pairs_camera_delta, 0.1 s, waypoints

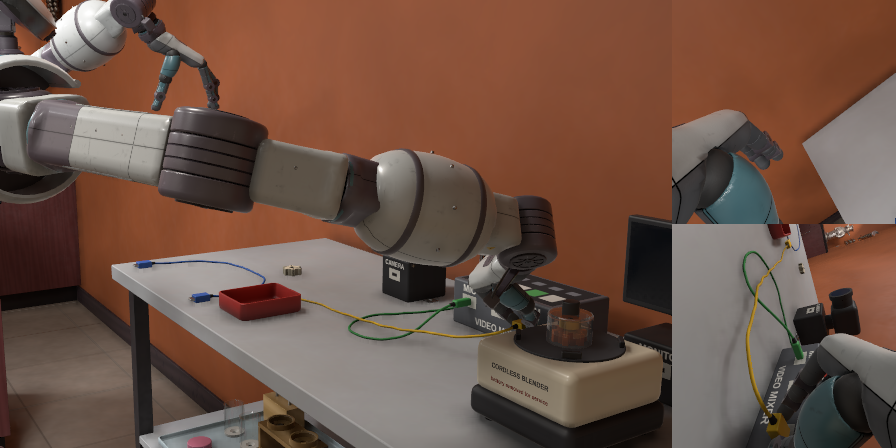R 300 154 1331, 52 69 51, -53 -21 82, 9, tips 20 37 153, 24 77 156, 9 56 79. L -357 -287 1939, -5 96 27, -85 10 -51, 119, tips 22 14 152, 30 -130 154, 6 -130 154. Base. Camera 462, 0 -98 -19

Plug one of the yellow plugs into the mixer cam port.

R: position x=-2 y=+0 z=+0 rotation rx=-0.5 ry=-0.2 rz=-0.4 grip=-1 thumb thumb_x=+0 thumb_y=+1 thumb_z=-1 index index_x=-1 index_y=+0 index_z=-1 middle middle_x=+0 middle_y=-1 middle_z=+1 | L: position x=+0 y=+0 z=+1 rotation rx=-0.5 ry=-0.2 rz=+0.1 | base forward=+0 left=+0 turn_left=+0.1
